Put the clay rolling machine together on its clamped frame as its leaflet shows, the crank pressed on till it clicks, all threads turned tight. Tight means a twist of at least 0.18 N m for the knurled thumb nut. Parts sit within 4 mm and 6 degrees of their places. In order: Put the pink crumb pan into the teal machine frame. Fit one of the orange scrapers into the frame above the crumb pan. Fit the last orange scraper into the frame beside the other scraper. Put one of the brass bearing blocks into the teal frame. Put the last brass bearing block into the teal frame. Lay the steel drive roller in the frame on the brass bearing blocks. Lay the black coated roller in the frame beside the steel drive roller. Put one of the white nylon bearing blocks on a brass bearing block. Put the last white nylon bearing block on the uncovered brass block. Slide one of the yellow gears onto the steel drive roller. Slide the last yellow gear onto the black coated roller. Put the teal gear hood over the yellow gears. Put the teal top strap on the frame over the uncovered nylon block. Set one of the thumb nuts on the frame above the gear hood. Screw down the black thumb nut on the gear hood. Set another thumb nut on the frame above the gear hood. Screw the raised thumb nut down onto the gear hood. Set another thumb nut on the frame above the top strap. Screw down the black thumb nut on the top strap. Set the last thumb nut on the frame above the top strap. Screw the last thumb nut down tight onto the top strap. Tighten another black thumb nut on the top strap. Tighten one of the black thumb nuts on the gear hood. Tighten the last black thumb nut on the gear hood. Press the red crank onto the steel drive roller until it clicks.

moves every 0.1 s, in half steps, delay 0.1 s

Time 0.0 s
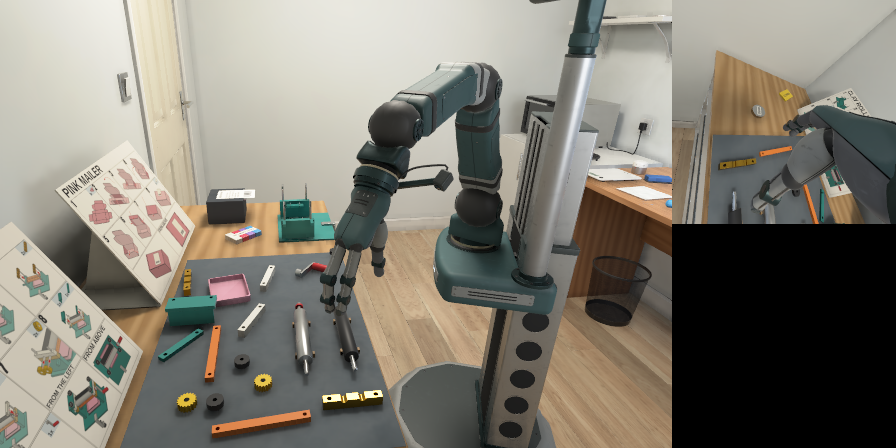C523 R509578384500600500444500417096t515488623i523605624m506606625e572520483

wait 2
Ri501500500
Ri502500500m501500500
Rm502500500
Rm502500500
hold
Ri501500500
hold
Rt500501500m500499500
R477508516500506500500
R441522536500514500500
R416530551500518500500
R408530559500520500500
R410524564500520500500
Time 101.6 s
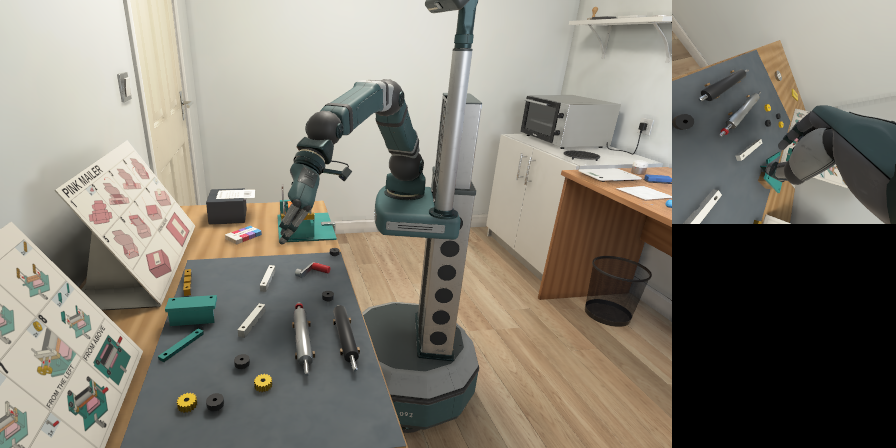C523 R478587446455589492507494400014t515526625i515567626m507543574e535534559

B508501528
R500500500 B505501516
R497500501
hold
hold
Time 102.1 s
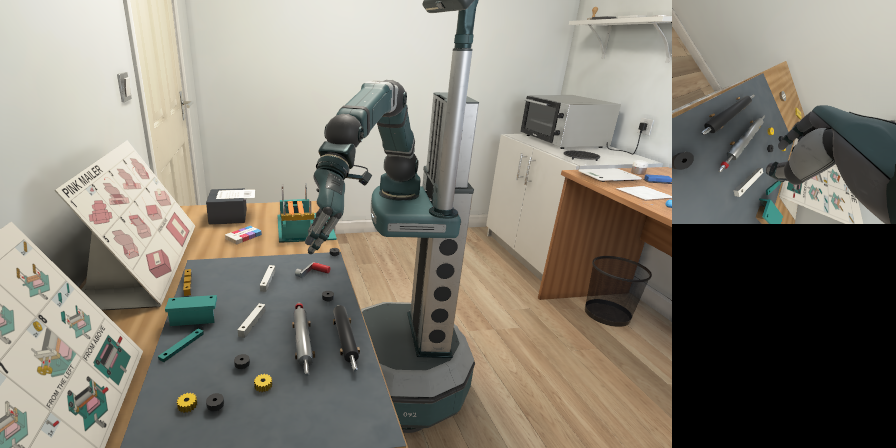C523 R489587438455589488516494401014t515526625i515567626m507543574e536534555

hold
hold
hold
hold
R477498507497512492500t500498500i500502500 B500500500
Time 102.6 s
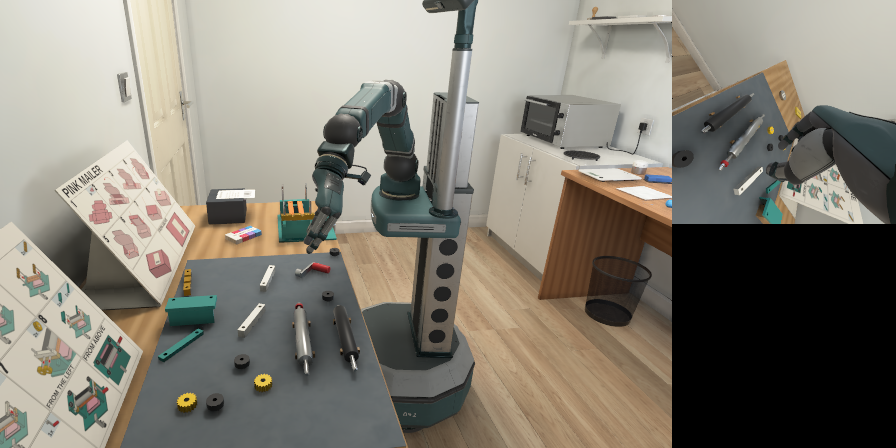C523 R489587438455589488515494401014t515526625i515567626m507543574e536534555

R453498511492524483500
R443498513492530479500
R443498513492530479500
R442498515491530481500
R440498516490530480500
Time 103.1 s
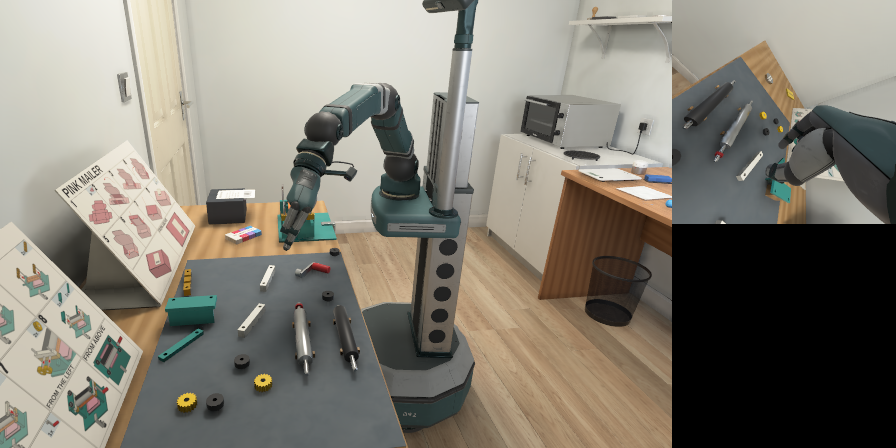C523 R477587441467594491491488401017t515525625i516569626m507543574e531536555

R441498517490530480500
R441500517489530482500
R442498519489530482500
R442498521489530482500
R442500521491530482500
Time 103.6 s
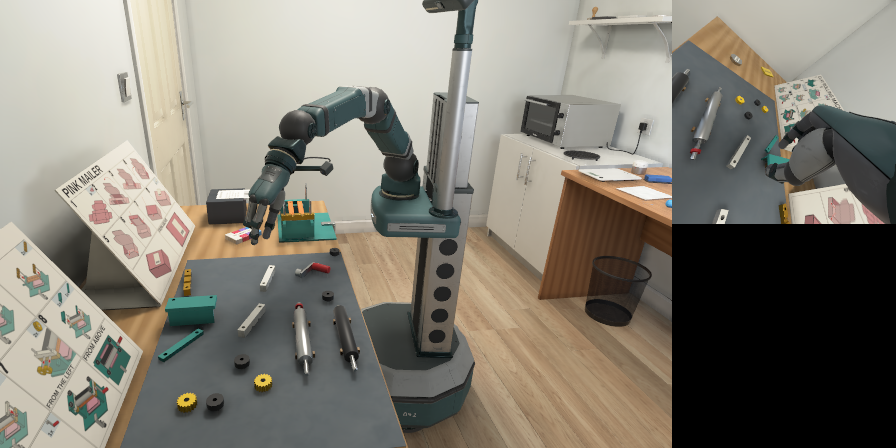C523 R461587446484598488459482411017t515525625i516569626m507543574e524540556

R442500521491530482500
R441498523489530482500
R442500526488530483500
R439502527488530483500
R441502527488530483500
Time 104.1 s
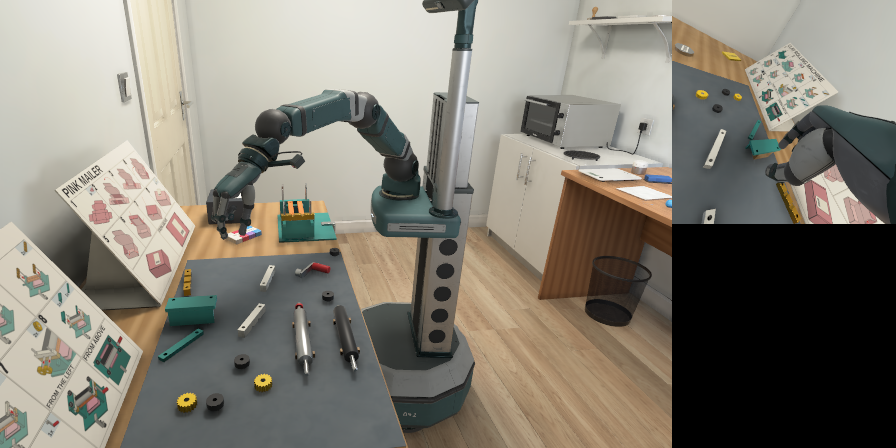C523 R448587451495598482436483425017t515524625i516569626m507543574e518543556

R441510527486530482500
R443516528486530482500
R442528530486530482500
R441542532485530484500
R440558534485530484500
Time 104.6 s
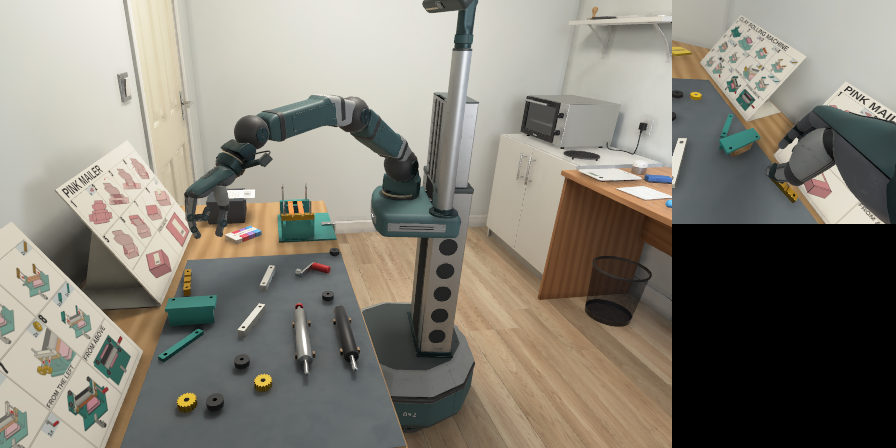C523 R433592458504595470415488449017t515524625i516569626m507543574e512546558

R442566535485530484500
R441572536485530484500
R446568535487528485500
R462544524491518491500
R483520512495508496500
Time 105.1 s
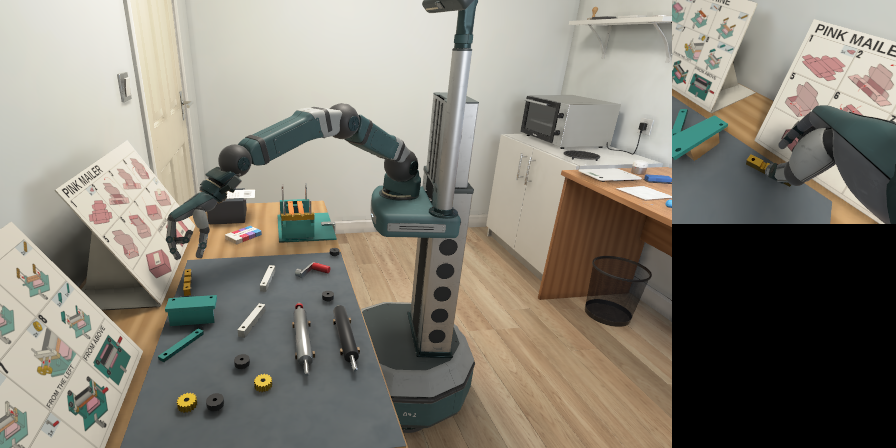C523 R419609466508590457404496474017t515524625i515569626m507543574e505551560

R495506506
R496502503500500500500
hold
hold
hold
R501522487500498500500
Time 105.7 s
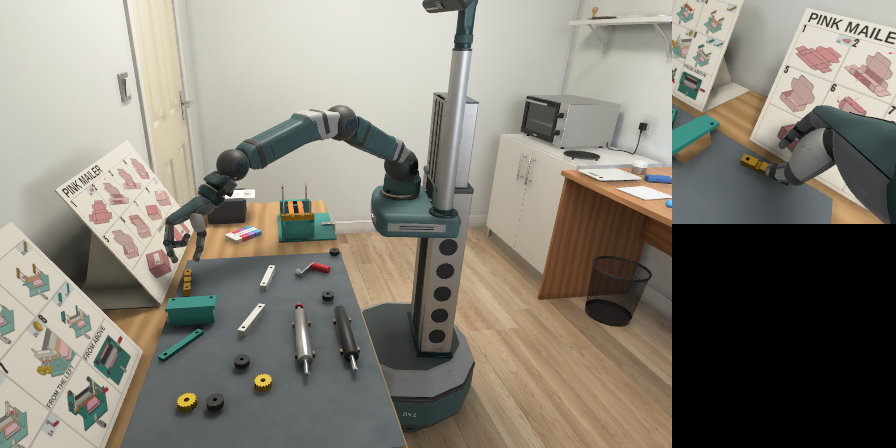C523 R417610467507589455403496476017t515524625i516569626m507543574e504552560

R503542475502496501500
R502548477502496501500
R501538489
R502530496
R501528498
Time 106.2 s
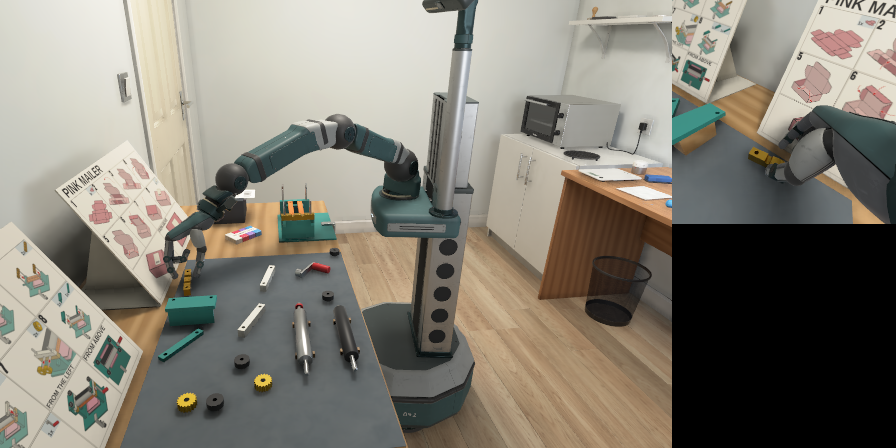C523 R418619463508590456404496474017t515524625i516569626m507543574e502558557

R500516500
hold
hold
Rt500507500i500494500
hold
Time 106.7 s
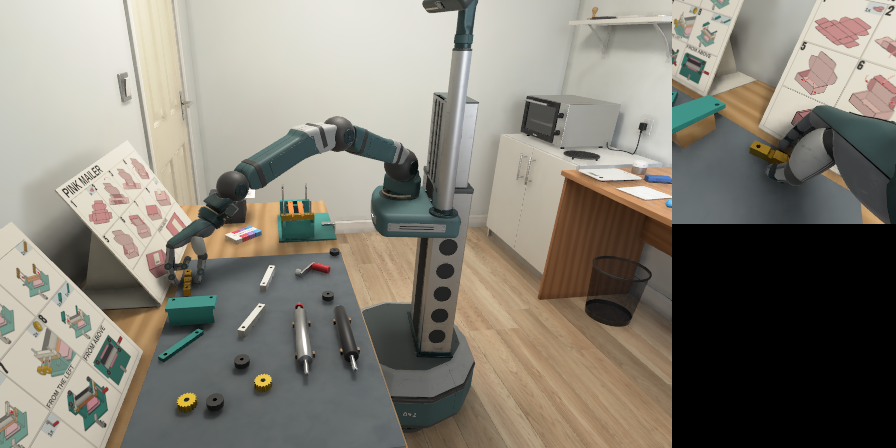C523 R418622462508590456404496474016t515525625i516569626m507543574e502559557

Rt500507500i500494500
Rt500507500i500494500
Rt499506500i500494500
Rt499504500i500494500
Rt500500499i501493500
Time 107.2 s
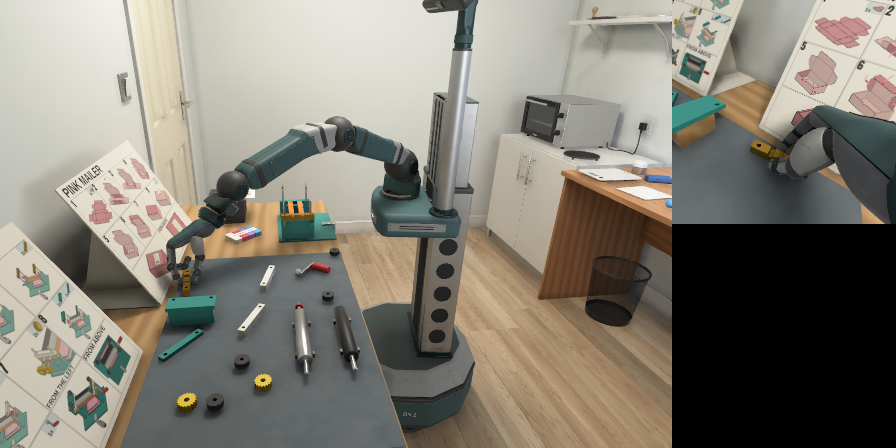C523 R418622462508590456404496474003t515534625i515560626m507543574e502559557

Rt500509497i501493497m500500499
R500502500t502520493i503483493m500500497
Rt503530488i505475488
Rt503531487i505473487m500500497
Rm500500497
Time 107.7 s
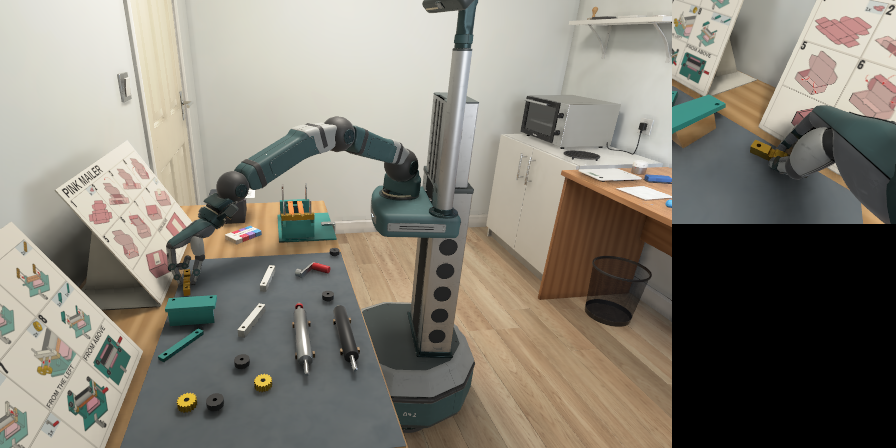C523 R418622462508590456404496474000t515535625i516558625m507544572e502559557

Rm500500497
Rm500500497
Rm500500497
R500494500
R500472500t504529487m500500497
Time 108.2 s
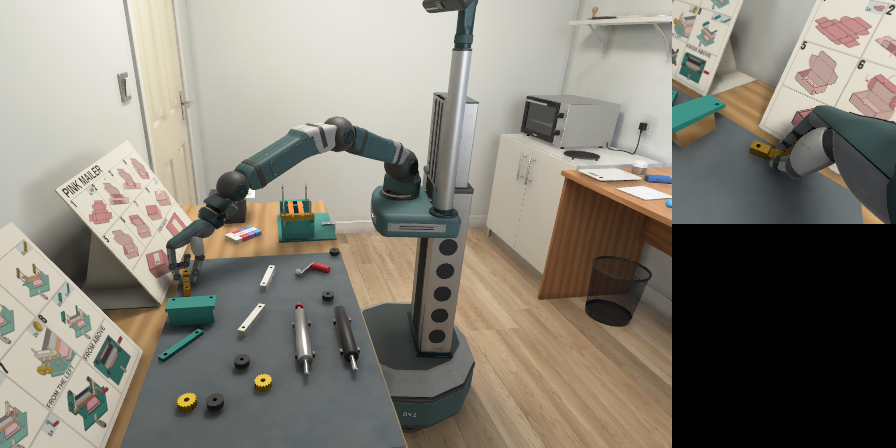C523 R418622462508590456404496474000t515536625i517558626m507544568e502559557

R502444501
R507430508m500500497
R518430519
R536444541
R556456559m500501498
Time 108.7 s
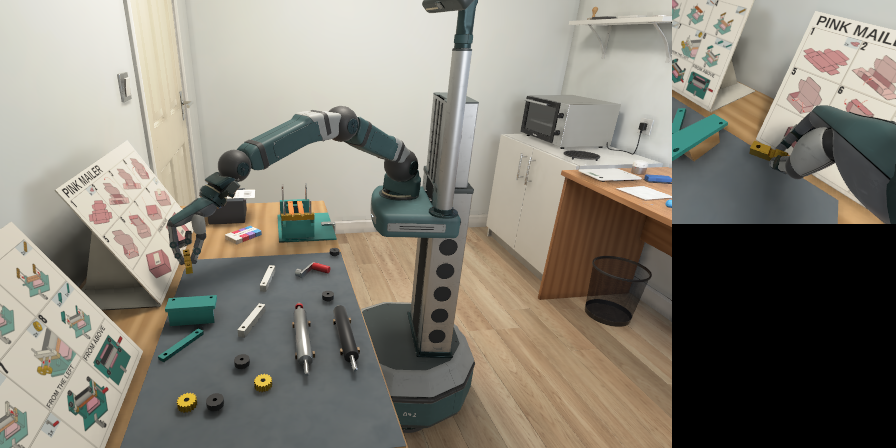C523 R421607467508590456404496474000t515536624i517558626m507544564e507548561

R566466571
R569474574
R569478574
R569476574
R567476573501500498500
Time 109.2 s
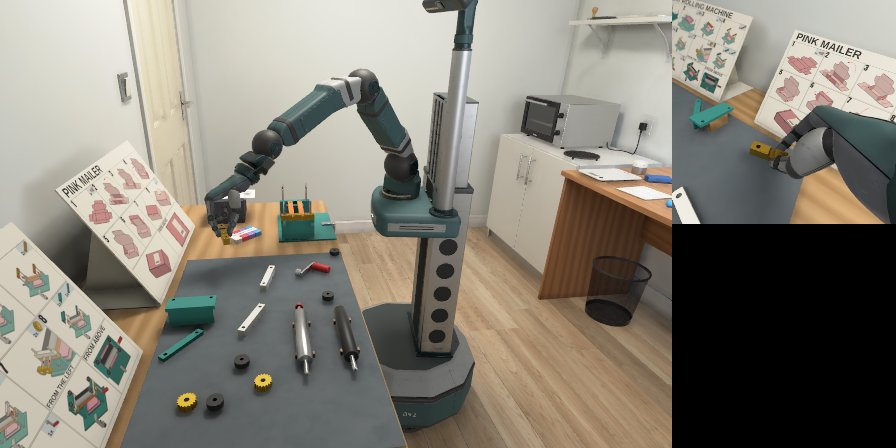C523 R439600486507589456403495474001t515536624i517558626m507545562e522525577

R569476574501502498500
R569476574t506529487
R570476572
R568476572
R568476572
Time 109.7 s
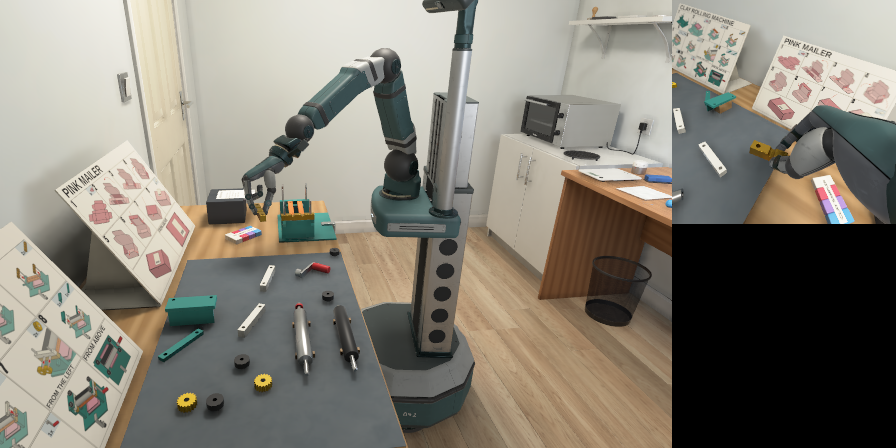C523 R458594505507589456403495475001t515536624i517558626m507545562e539514594

R569474574
R569474574501502498500
R570476572
R563478567
R543484545
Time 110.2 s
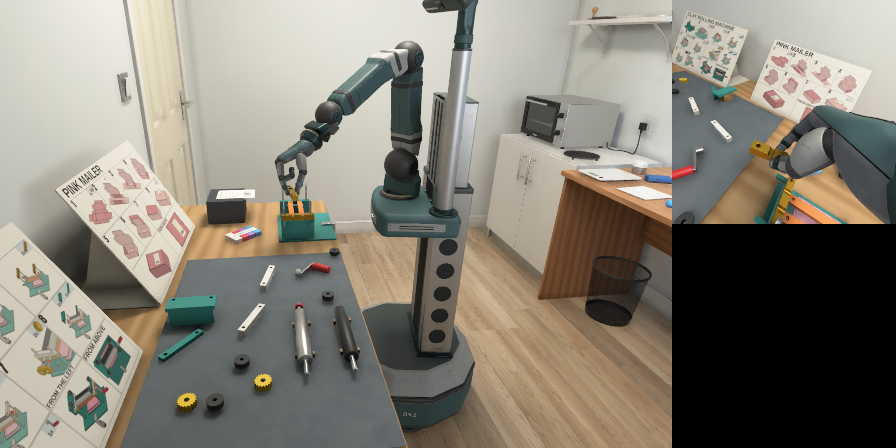C523 R474589523506589455403495477001t515536624i517558626m507545562e556510610

R519492520
R505498504
hold
hold
R500498500
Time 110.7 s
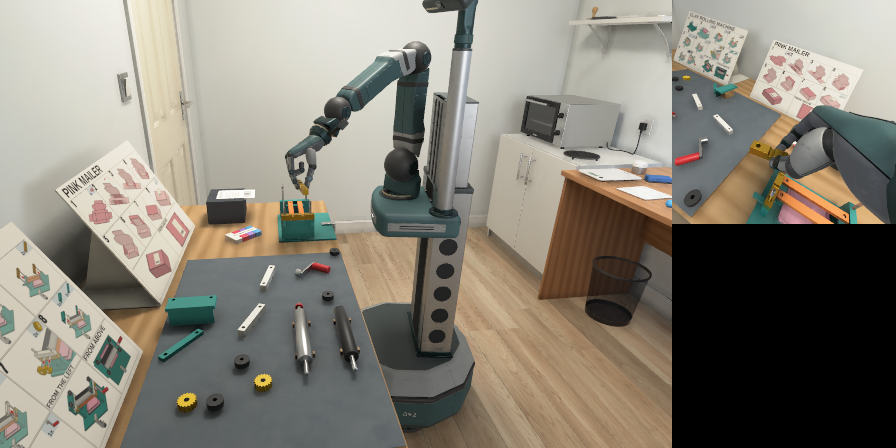C523 R478587527507590456403496477001t515536624i517558626m507545562e563511616

hold
R500498500500500500500
hold
B499500497
Rt506529487 B499500491
B498500483
B496500475
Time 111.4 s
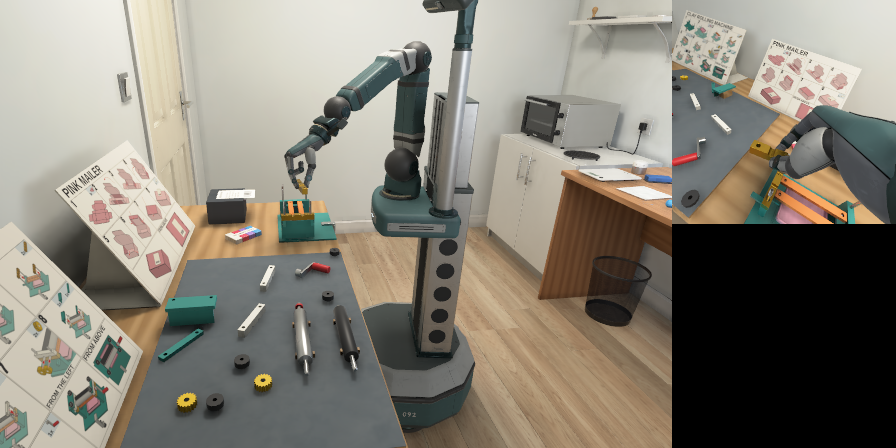C523 R477587529506590456402496478001t516536625i517558626m507545562e563511616

R499498502 B495500469
B494500462
B493500457
R499500502 B492500450
B492500445
